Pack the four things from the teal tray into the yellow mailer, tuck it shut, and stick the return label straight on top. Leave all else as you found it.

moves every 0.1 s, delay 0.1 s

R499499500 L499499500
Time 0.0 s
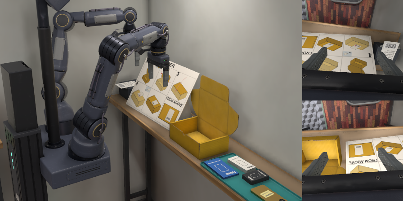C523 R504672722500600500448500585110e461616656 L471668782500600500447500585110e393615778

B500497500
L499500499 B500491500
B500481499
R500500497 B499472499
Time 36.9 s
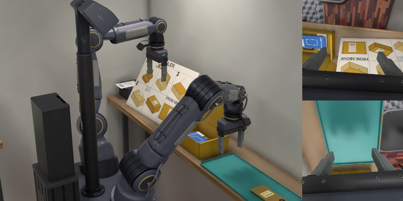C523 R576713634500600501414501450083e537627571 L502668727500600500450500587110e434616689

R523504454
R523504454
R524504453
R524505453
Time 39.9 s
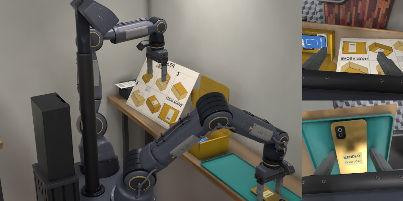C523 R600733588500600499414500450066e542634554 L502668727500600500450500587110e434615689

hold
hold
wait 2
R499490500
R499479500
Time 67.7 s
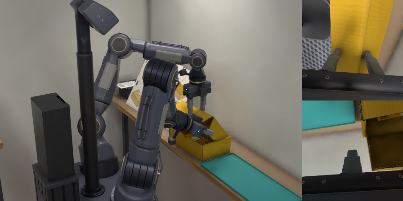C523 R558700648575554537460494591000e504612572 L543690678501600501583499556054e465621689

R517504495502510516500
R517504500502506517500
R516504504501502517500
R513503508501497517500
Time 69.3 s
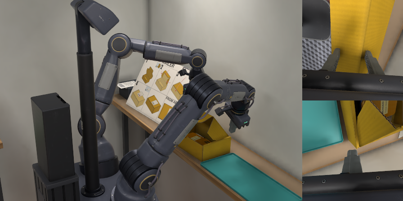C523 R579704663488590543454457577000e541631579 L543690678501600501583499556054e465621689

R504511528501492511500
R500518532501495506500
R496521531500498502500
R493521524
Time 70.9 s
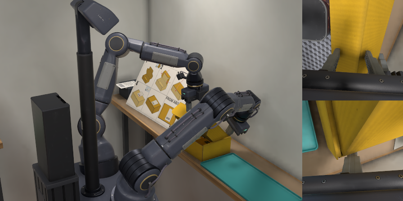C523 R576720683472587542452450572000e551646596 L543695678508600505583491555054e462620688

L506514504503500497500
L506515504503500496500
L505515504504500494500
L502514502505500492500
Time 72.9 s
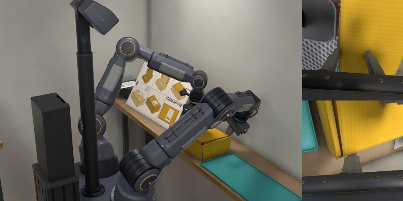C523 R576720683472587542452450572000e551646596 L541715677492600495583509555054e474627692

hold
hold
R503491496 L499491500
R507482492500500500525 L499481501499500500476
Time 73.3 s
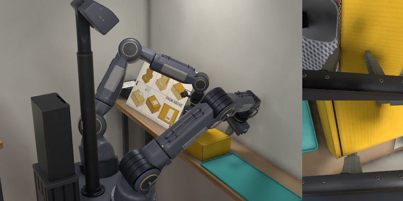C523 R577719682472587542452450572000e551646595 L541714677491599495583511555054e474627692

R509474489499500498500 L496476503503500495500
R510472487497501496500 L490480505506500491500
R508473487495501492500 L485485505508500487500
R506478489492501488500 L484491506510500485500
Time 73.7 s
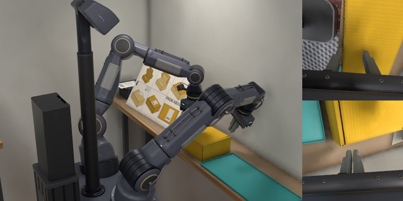C523 R581708677478590539450456575018e547640593 L538706679503600502583497555030e463621691

R504482490490501486500 L484494506510500485500
R504483490490502486500 L484494506509500486500
R504483490490502486500 L487494504508500489500
R503484491491502487500 L491496503506500493500
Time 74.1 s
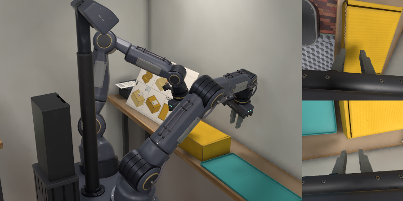C523 R583701673498597525445478581025e539633595 L531704681523596515580472553030e448616688

R502487493493501490500 L496498502503500496500
R501491494495501493500
R501495496497501496500
hold
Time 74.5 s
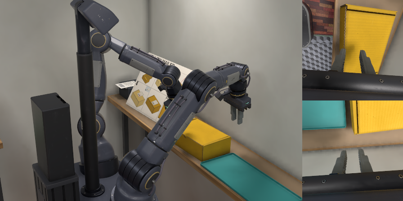C523 R584697671510598517445491583025e535630596 L531703682526595518579468552030e445616687

hold
R499499500
B499501501
B494506510
B485516526
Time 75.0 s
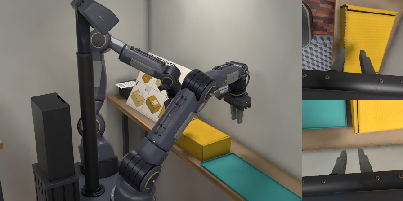C523 R583697672509598517444491582025e533630597 L529704683526595518579469553030e443616688

L496499500 B475526543
B466533557
B463535561
B464535561
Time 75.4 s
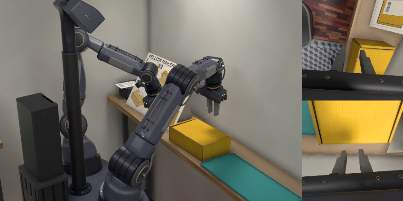C523 R552696697507598518432491573025e516630614 L498703699523595522569468565030e413616690

B469531553
B477523539
B489511519
hold
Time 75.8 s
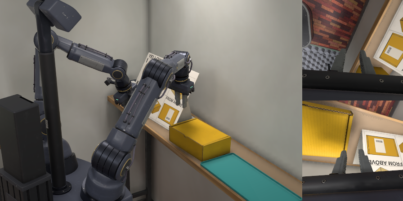C523 R527696712505598519424492564025e502630626 L473703707521595524561468572030e391616689

hold
hold
hold
hold
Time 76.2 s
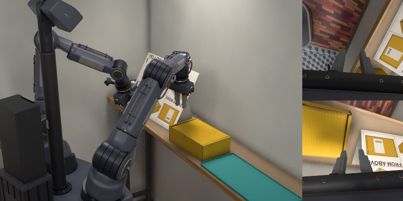C523 R529697712505598519424491564025e502630626 L474703707520595524561468572030e391616689

hold
hold
R508496490500503499500 L496500506501499496500
R519493480499506498500 L491500514502497492500
R529490470499510497500 L487500523502496488500
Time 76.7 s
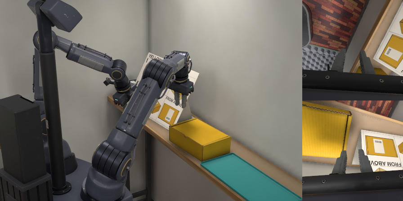C523 R531696709506598519426492566025e502629623 L473704709523594525559466573030e387615688

R537488463498512497500 L484501530503494485500
R539486461498513497500 L482501533504493483500
R538487462498513496500 L481500534504493483500
R531489468498510497500 L480500535503493483500
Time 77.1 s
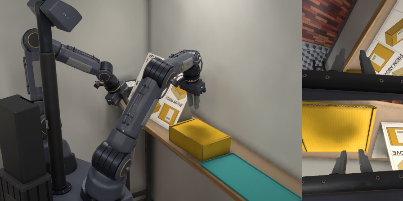C523 R547691694513598515438497579025e503626615 L466704722541585532543451575030e375615684

R521492477498507498500 L480500534503493484500
R512496488 L480501535503492484500
L479500536503492484500
R500500499 L478500536503491484500
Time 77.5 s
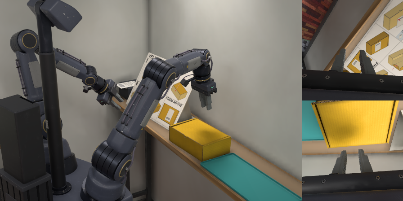C523 R555688686517598511445500584025e503625613 L458705737556572541522440577030e371615682

R499499499 L478499536503491484500
L478500537503490484500e511500508
L478500538504491485500
L482500543508493488500
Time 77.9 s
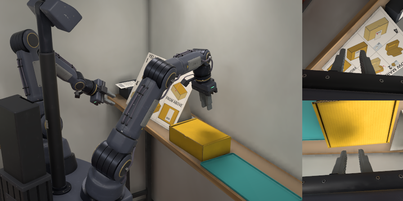C523 R555688686517598511445500584025e503625613 L449705753565556552496435576030e374616685

L484503549511495492500
L492504550515499498500
L498505548517502502500
L501505547518502504500
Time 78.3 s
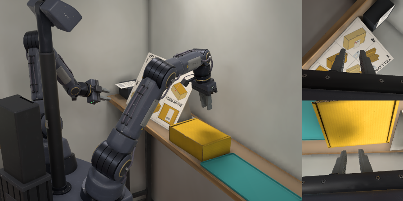C523 R555688686517598511445500584025e503625613 L444707774567540563487423563030e386620699

L501505546519502504500
L501505546519503505500
L501505546518503505500
L501505545518503505500
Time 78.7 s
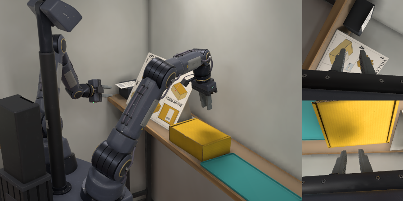C523 R555688686517598511445500584025e503625613 L445710794568527569495409541030e397630713

L500506545518502504500
L498508543518502504500
L495510541517502504500
L495509532514502503500
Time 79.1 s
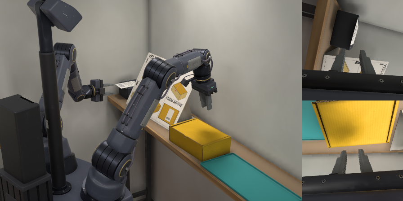C523 R555688686517598511445500584025e503625613 L444713813569513571503401516030e403645726

L496506523510501502500
L498502512506500501500
hold
hold
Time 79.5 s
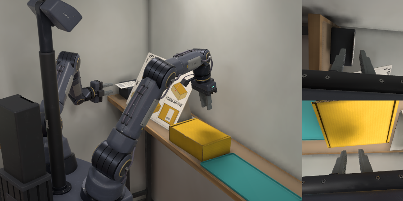C523 R555688686517598511445500584025e503625613 L443716822570506571506400503030e404652730

hold
hold
L507498503
L514498507500500501500
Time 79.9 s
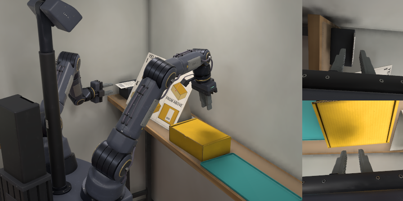C523 R555688686517598511445500584025e503625613 L444716823570506571506400503030e404652731

L518499508
L517499507
L515499506
L512498506
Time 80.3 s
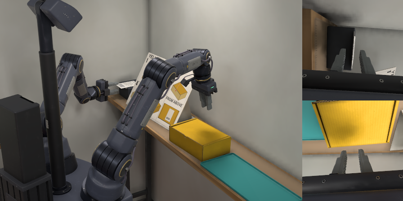C523 R555688686517598511445500584025e503625613 L451716826570507571507400503030e408654731

L508498504
L504499502500500500470
hold
L501499500
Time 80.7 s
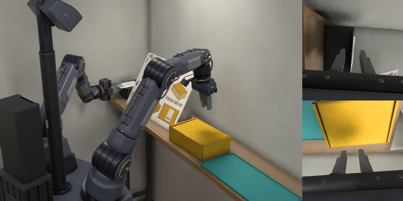C523 R555688686517598511445500584025e503625613 L453716828570507571507400503030e409655731

hold
hold
hold
hold
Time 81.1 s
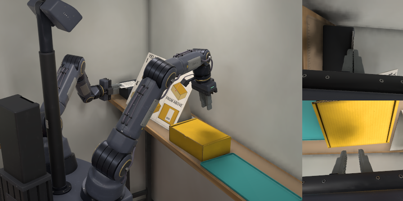C523 R555688686517598511445500584025e503625613 L454715828570506571506400503000e409655732

hold
hold
L495496496
L489491492
L481485488
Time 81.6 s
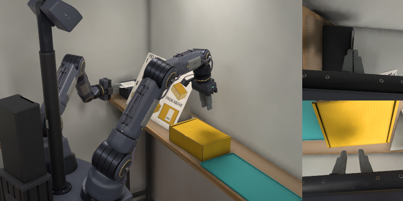C523 R555688686517598511445500584025e503625613 L452714827570507571506400503000e408653731

L479481487
L479479484
L480477479499500501500
L487475469498499502500
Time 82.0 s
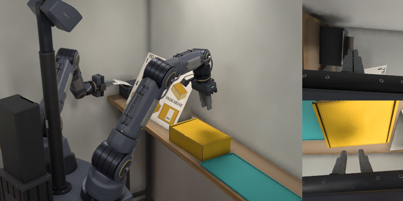C523 R555688686517598511445500584025e503625613 L443706820570508571507400504000e402643725

L495475460498498503500
L503476453498497504500
L507478451498497505500
L513482449498498504500
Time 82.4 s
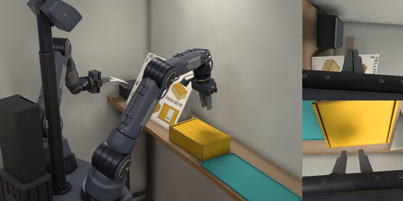C523 R555688686517598511445500584025e503625613 L443696802566514574512401507000e396627709

L518487449498499503500
L524491449
L527495452499499501500
L530498453
